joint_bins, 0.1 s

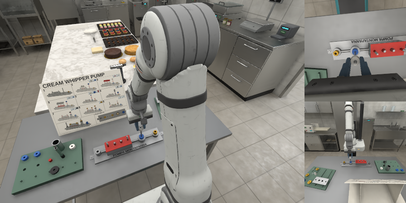R joints -1 14 131 0 35 1, 437 7 122, 0 0 -100, 0 100 0, 24. Torso joints 578. Base. Camera 0 119 715, 68 -27 -68, -37 -93 0

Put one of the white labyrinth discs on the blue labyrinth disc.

128 129 128 128 127 128 38 128 128 128 128
